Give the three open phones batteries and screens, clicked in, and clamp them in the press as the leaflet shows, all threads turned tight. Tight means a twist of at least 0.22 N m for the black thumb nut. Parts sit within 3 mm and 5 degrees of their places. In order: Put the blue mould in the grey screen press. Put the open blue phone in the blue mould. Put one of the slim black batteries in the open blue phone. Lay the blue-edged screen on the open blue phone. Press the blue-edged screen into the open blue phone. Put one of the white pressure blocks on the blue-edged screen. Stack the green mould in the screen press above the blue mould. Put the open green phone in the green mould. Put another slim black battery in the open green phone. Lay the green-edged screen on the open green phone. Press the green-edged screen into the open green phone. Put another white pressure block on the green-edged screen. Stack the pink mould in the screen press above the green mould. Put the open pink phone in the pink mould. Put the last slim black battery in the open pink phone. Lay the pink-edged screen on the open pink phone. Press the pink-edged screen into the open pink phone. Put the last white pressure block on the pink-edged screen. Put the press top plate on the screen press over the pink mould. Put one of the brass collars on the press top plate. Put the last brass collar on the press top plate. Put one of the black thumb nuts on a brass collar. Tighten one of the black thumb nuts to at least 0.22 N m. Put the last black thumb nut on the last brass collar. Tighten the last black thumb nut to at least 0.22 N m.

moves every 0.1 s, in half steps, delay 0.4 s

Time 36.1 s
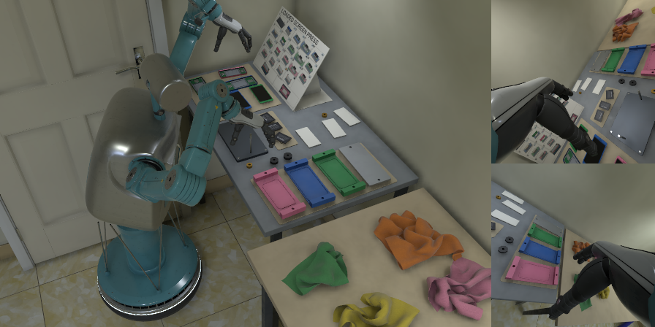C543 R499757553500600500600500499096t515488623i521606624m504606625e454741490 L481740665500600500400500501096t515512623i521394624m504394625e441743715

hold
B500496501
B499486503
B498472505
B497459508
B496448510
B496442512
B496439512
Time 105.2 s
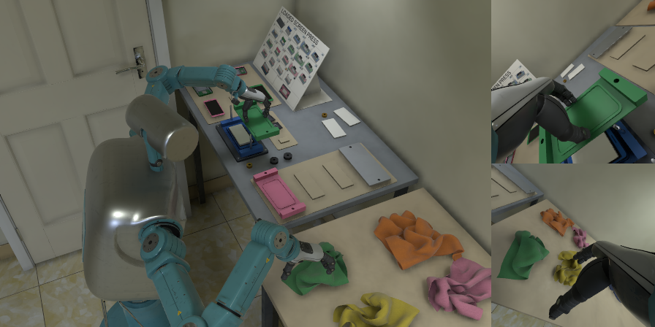C543 R534781449500600500597500523096t515488623i521606624m504606625e469763390 L501794633502600499409501458060t515491624i521417626m504414625e413767652

L487512509499500502500
hold
hold
hold
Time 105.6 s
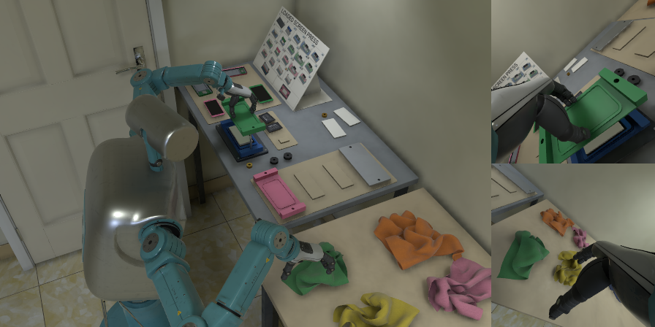C543 R534781449500600500597500523096t515488623i521606624m504606625e469763390 L489794640502600499409502459060t515491624i521417626m504414625e399769651

L500502500
L502508501498498499500
L502510501
L500508500
L500504500
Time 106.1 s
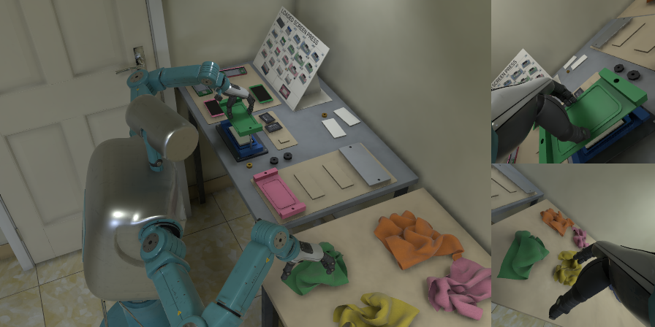C543 R534781449500600500597500523096t515488623i521606624m504606625e469763390 L488796641502600498409501459060t515491624i521417626m504414625e397770651

L500504500
L500506500
hold
L500502500
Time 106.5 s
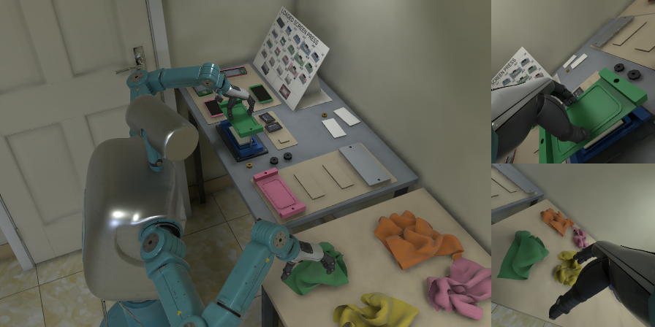C543 R534781449500600500597500523096t515488623i521606624m504606625e469763390 L488798641502600497409501458060t515491624i521417626m504414625e396770651

hold
hold
hold
L500514500
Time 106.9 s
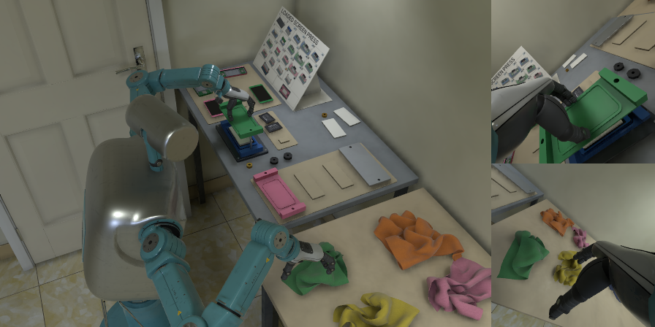C543 R534781449500600500597500523096t515488623i521606624m504606625e469763390 L488799641502600497409501458060t515491624i521417626m504414625e396770651

L500528500
L498540499
L498544499
L500546500
L500544500
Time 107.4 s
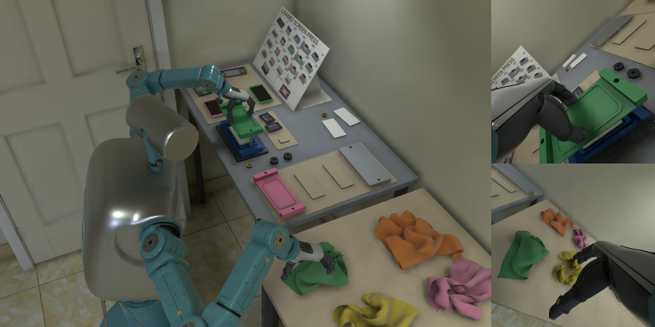C543 R534781449500600500597500523096t515488623i521606624m504606625e469763390 L488801641502600497409501459060t515491624i521417626m504414625e395770651

L500540500
L500532500e496508500
L500516500e497506501
Le497504501
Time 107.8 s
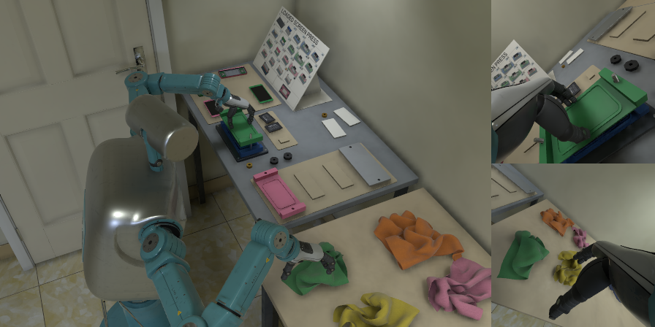C543 R534781449500600500597500523096t515488623i521606624m504606625e469763390 L488810641502600498409501458060t515491624i521417626m504414625e394771650

hold
hold
hold
Lt501491500i500504500m500503500
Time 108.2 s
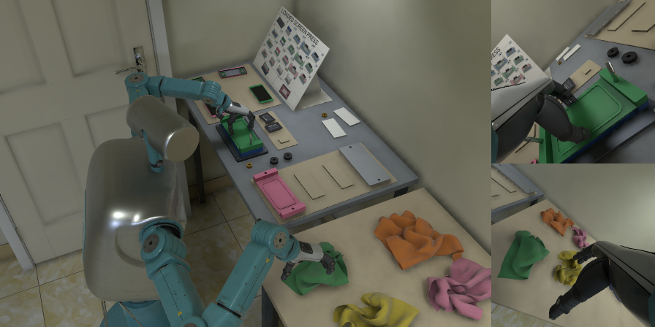C543 R534782449500600500597500523096t515488623i521606624m504606625e470764390 L488816641502600498409501458060t515491624i521417626m504414625e393772650

L500496500t501499500i500498500m500499500
L500494500t500505500i500493500m500496500
L500492500t500507500i500493500m500496500
L500492500t500506500
L500486500
L500480500
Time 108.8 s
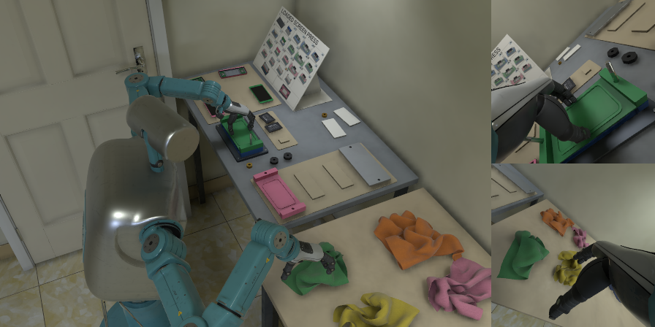C543 R534781449500600500597500523096t515488623i521606624m504606625e470764391 L488816641502600498409501458062t515491625i521415626m504413625e393772650

L500476500
L500476500
L500484500
hold
